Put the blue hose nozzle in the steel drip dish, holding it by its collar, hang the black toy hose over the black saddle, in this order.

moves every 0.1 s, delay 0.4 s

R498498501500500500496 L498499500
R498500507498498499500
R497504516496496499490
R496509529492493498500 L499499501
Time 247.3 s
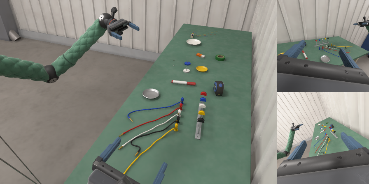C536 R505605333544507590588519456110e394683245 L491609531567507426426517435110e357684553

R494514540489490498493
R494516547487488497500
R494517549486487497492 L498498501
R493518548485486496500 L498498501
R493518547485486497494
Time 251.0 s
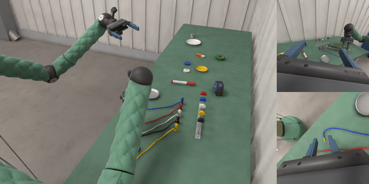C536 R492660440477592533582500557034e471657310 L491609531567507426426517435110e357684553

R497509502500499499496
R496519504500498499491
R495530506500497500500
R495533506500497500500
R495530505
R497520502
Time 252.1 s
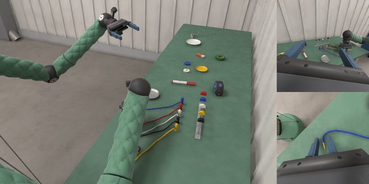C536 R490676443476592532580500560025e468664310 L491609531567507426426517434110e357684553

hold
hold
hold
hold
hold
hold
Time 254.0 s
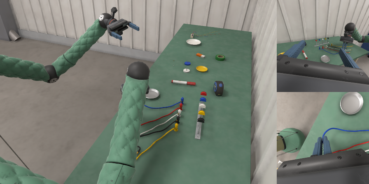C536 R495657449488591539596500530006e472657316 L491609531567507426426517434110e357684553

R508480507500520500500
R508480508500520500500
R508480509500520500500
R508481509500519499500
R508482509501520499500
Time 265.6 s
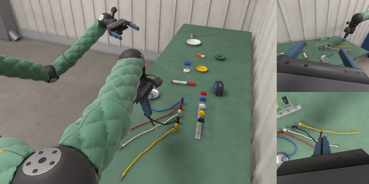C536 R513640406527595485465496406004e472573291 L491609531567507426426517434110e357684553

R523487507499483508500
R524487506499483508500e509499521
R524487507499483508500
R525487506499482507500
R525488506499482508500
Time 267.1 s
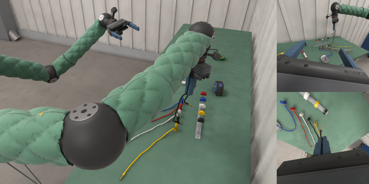C536 R550623416492599488558494419003e481573316 L491609531567507426426517434110e357684553

R519505500493483504500
R520509499493484504500
R523512497494484503500
R524515495494485502500
R525517492493485502500
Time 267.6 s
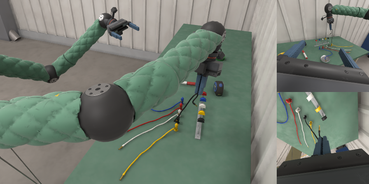C536 R560625418488596474580493441004e484574333 L491609531567507426426517434110e357684553

R525517491493486502500
R524518491494487501500
R520516492496489501500
R514512493497492500500
R507505496498496500500
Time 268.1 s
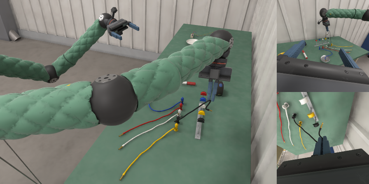C536 R573633416492591459594493466004e485577347 L491609531567507426426517434110e357684553

R501501497
hold
R499499498
hold
hold
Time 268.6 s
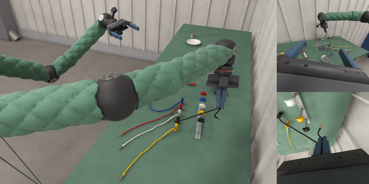C536 R581640414496588453598493480004e485581356 L491609531567507426426517434110e357684553

hold
hold
hold
hold
R501504495500500499508
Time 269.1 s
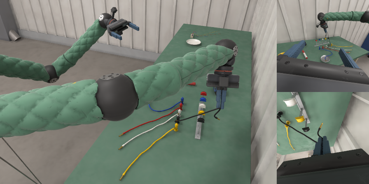C536 R581640414496588453598493480004e485582356 L491609531567507426426517434110e357684553

R503509492
R505512491
R506512494
R507513497501501501500
R507515499501502501500
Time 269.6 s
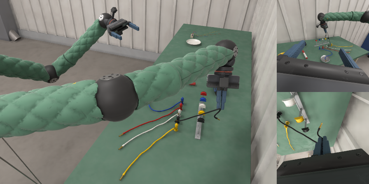C536 R581641413497588453598492480004e485582356 L491609531567507426426517434110e357684553

R506517501501502501500
R504519502500502501500
R502520502500502501500
R499521503500502501500
R498519501501503501500
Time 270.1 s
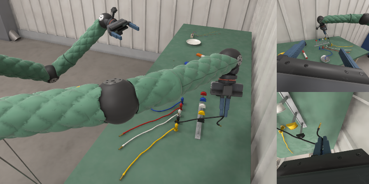C536 R585649412495589454597494478004e486587359 L491609531567507426426517434110e357684553

R496517501501503501500
R494515501501502501500
R493512502500501501500
R495508500500501501500
hold
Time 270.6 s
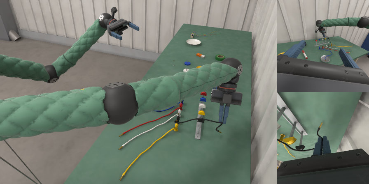C536 R587660413491589455596497473004e486595367 L491609531567507426426517435110e357684553

hold
hold
hold
hold
hold
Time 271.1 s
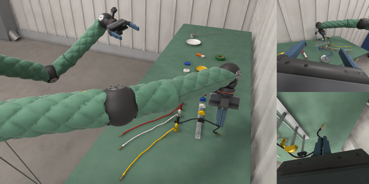C536 R586664415488589455596498472004e486599369 L491609532567507426426517434110e357684553

R497498497
hold
R498498496
hold
hold
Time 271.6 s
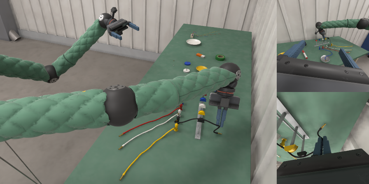C536 R586664415488589455596498472004e486599369 L491609532567507426426517434110e357684553

hold
hold
R497499498500500500516
hold
hold
hold
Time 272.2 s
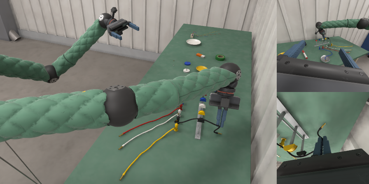C536 R586664414488589455596498472004e486598368 L491609532567507426426517434110e357684553

R498497501
R499493505
R500486509502500499509
R500478510505499496500
R497473507508499494516
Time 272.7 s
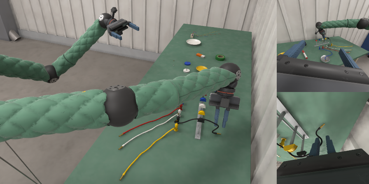C536 R586664414488589455596498472020e486598368 L491609531567507426426517434110e357684553

R491473500511499493500
R486472495512499492515e503480456
R481471492513499491500 L500498498
R477468492515499491516
R475468490516499491500 L499499499
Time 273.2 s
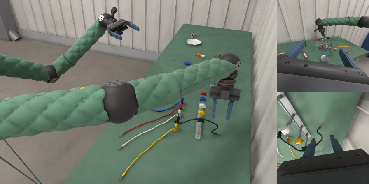C536 R586655419494592462596495472045e486594366 L491610531567507426426517435110e357684553

R475467490516499490515
R475467490516498490500
R475466491516498491513
R477469491514499492500 L499498500
R479471492513499492505
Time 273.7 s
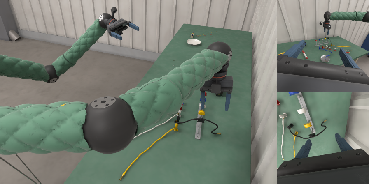C536 R575640416510598486595486472087e485581331 L490609531567507426426517434110e357684553

R483478494510499494500
R488485496507499496500
R494492499
hold
L499499500
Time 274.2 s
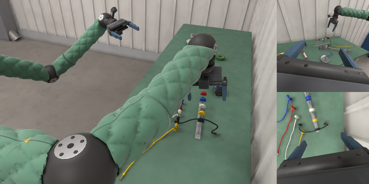C536 R564625411526596511593478470110e478578302 L491609531567507426426517435110e357684553

hold
hold
hold
R498498501
R497498502
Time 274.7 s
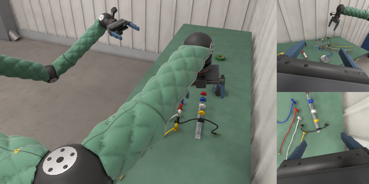C536 R562622410528595515593477470110e476578297 L491609531567507426426517435110e357684553

L499499500
hold
R499498500
hold
hold
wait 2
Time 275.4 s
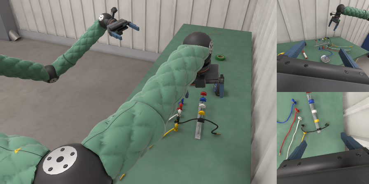C536 R562622411528595515593477470110e476578297 L491609531567507426426517434110e357684553

hold
hold
hold
hold
hold
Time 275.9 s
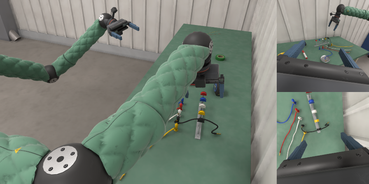C536 R562622411528595515593477470110e476578297 L491609531567507426426517434110e357684553

hold
